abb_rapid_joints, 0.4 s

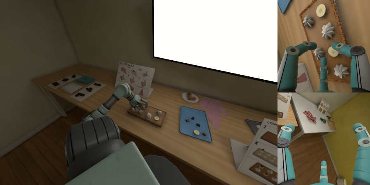R joints 141 -11 51 139 44 132 87, 258 -469 581, 84 -45 -29, -32 -86 40, 142, tips 0 -82 147, 71 41 147, -71 41 147. L joints -13 45 36 116 105 -109 68, 377 472 79, 51 -25 -82, -76 -59 -29, 44, tips 0 31 147, 24 -14 146, -27 -16 147. Torso joints 352. Base. Head 56 37. Camera 71 74 621, 44 66 -61, 83 -56 0
T_ROB_R: MoveAbsJ [140.7,-10.7,51.1,139.0,44.1,132.2,87.4], vmax, fine, tool0;
T_ROB_R: g_MoveTo 142.1;
T_ROB_R: Set_thumb [0.0,-81.8,146.7];
T_ROB_R: Set_index [70.7,40.8,146.7];
T_ROB_R: Set_middle [-70.7,40.8,146.7];
T_ROB_L: MoveAbsJ [-13.2,44.9,36.3,116.0,104.6,-108.5,67.8], vmax, fine, tool0;
T_ROB_L: g_MoveTo 43.5;
T_ROB_L: Set_thumb [0.0,30.5,146.5];
T_ROB_L: Set_index [23.9,-13.7,145.7];
T_ROB_L: Set_middle [-26.9,-15.7,146.6];
Set_torso [352.3];
Set_base [0.0,0.0,0.0];
Set_head [56.2,37.4];

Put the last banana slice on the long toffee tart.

T_ROB_L: MoveAbsJ [-2.3,46.5,17.3,125.4,92.8,-108.0,92.0], vmax, fine, tool0;
T_ROB_L: g_MoveTo 45.3;
T_ROB_L: Set_thumb [0.0,30.9,146.5];
T_ROB_L: Set_index [25.9,-14.8,146.1];
T_ROB_L: Set_middle [-27.1,-15.4,146.6];
Set_base [-0.1,0.0,0.0];
